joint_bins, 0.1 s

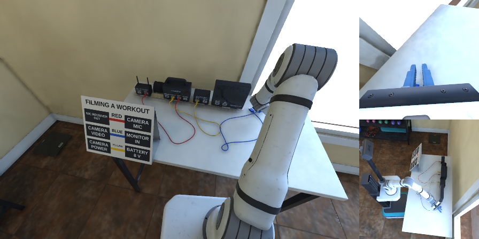R joints 21 41 106 45 -20 -11, 685 -293 905, 59 -48 -65, -76 -60 -25, 13. Torso joints 491. Base. Camera 2 155 1520, 66 4 -75, 6 -100 0

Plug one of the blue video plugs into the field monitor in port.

128 130 126 125 129 129 31 128 128 128 128
